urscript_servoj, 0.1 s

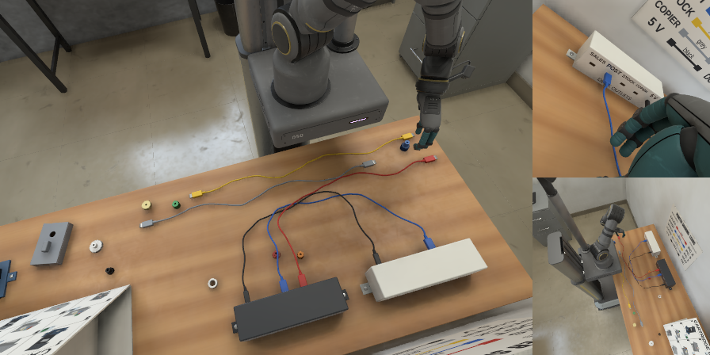R joints -19 38 55 133 100 -69 -24, 251 247 154, 0 -1 -100, 92 -40 0, 31, tips 13 18 104, 17 61 105, 4 61 105. Torso joints 584. Base. Camera 591 -180 769, -49 5 -87, 25 96 -8
servoj([-0.3337, 0.6672, 0.9559, 2.3178, 1.7445, -1.2126, -0.4219])
rq_move(158)
set_thumb([0.013, 0.018, 0.104])
set_index([0.017, 0.061, 0.105])
set_middle([0.004, 0.061, 0.105])
set_torso([0.584])
set_base([0.000, 0.000, 0.0000])

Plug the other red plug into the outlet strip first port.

servoj([-0.4836, 0.8151, 0.8653, 2.2077, 1.5770, -1.2056, -0.4585])
rq_move(157)
set_thumb([0.013, 0.017, 0.104])
